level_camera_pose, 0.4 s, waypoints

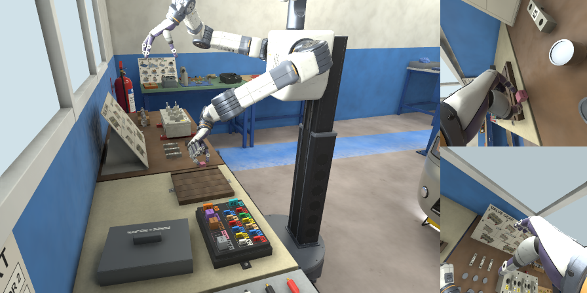R -242 91 1172, 0 100 0, -98 0 -19, 96, tips 15 -12 123, 21 106 124, 4 106 125, -13 107 122, -28 104 102. L -78 520 1064, 35 77 -53, 83 0 55, 18, tips 15 -24 124, 15 -70 125, 6 -43 74, -10 -40 66, -21 -39 60. Base. Camera 1352, 0 39 92, 100 0 0
R440523543500600500402500481096t500500500i500500500m500500500r500500500l500500500 L480630516535577447583500555018t500500500i500500500m500500500r500500500l500500500 B500500500

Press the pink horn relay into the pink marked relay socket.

L480633517539572442583500555017t500498500i500503500
